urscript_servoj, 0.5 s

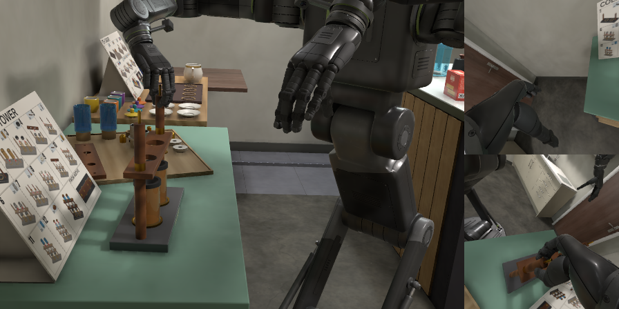R joints 92 77 -98 103 123 -68 -69, 375 -324 254, 0 -1 -100, 6 100 -1, 13, tips 14 33 123, 23 61 125, 5 60 124, -10 40 59, -21 40 53. L joints 114 49 -110 109 71 -66 66, 511 199 345, 0 0 -100, -100 0 0, 96, tips 15 12 123, 21 -106 124, 4 -106 125, -13 -107 122, -28 -104 102. Torso joints 380. Base. Camera 1139 632 528, -70 -65 -31, -69 72 4
servoj([1.6113, 1.3446, -1.7107, 1.7897, 2.1541, -1.1948, -1.2088]) # right
rq_move(220) # right
set_thumb([0.014, 0.033, 0.123]) # right
set_index([0.023, 0.061, 0.125]) # right
set_middle([0.005, 0.060, 0.124]) # right
set_ring([-0.010, 0.040, 0.059]) # right
set_little([-0.021, 0.040, 0.053]) # right
servoj([1.9876, 0.8503, -1.9137, 1.9025, 1.2313, -1.1434, 1.1552]) # left
rq_move(0) # left
set_thumb([0.015, 0.012, 0.123]) # left
set_index([0.021, -0.106, 0.124]) # left
set_middle([0.004, -0.106, 0.125]) # left
set_ring([-0.013, -0.107, 0.122]) # left
set_little([-0.028, -0.104, 0.102]) # left
set_torso([0.380])
set_base([0.000, 0.000, 0.0000])

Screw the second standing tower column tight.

servoj([1.5905, 1.5407, -1.6975, 2.1464, 1.5211, -0.8359, -0.0094]) # right
rq_move(255) # right
set_thumb([0.018, 0.052, 0.117]) # right
set_index([0.022, 0.051, 0.122]) # right
set_middle([0.006, 0.053, 0.121]) # right
set_ring([-0.010, 0.042, 0.056]) # right
set_little([-0.021, 0.041, 0.051]) # right
servoj([1.9864, 0.8486, -1.9140, 1.8994, 1.2316, -1.1424, 1.1538]) # left
set_base([0.000, 0.000, -0.0001])
